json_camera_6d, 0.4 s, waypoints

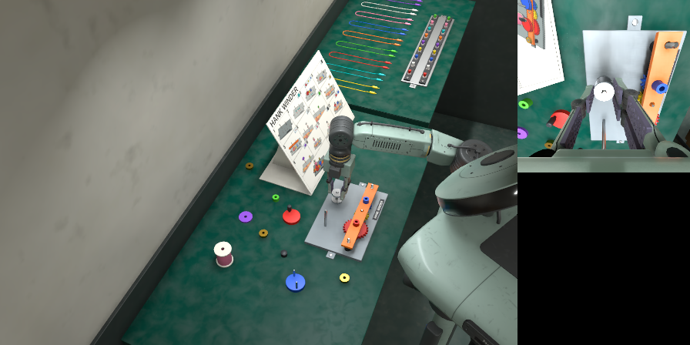R 248 54 1706, 6 69 72, 90 27 -33, 31. Base. Camera 1361, -6 -68 -73
{"arm": {"position": [0.248, 0.054, 1.706], "rotation": [0.427, -0.674, 0.603, 0.902, 0.272, -0.334], "gripper": 0.031}, "base": [0.000, 0.000, 0.000]}

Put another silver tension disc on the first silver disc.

{"arm": {"position": [0.248, 0.062, 1.714], "rotation": [0.419, -0.676, 0.606, 0.906, 0.267, -0.328], "gripper": 0.001}, "base": [0.000, 0.000, 0.000]}
